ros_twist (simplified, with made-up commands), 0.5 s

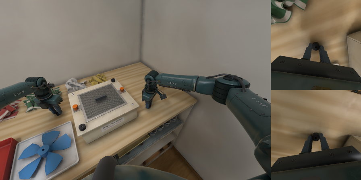R 538 -202 19, 1 0 -100, -70 71 -1, 26. L 605 344 23, 0 1 -100, -26 -97 -1, 26. Base. Camera 111 -19 533, 74 -17 -65, -22 -98 0

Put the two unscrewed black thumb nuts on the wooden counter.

right_twist: {linear: {x: 0.000, y: 0.000, z: -0.001}, angular: {x: 0.00, y: 0.02, z: 0.00}}
right_gripper: {position: 0.039}
left_twist: {linear: {x: 0.000, y: 0.000, z: -0.001}, angular: {x: 0.00, y: -0.01, z: 0.00}}
left_gripper: {position: 0.039}
cmd_vel: {linear: {x: 0.000, y: 0.000}, angular: {z: 0.000}}
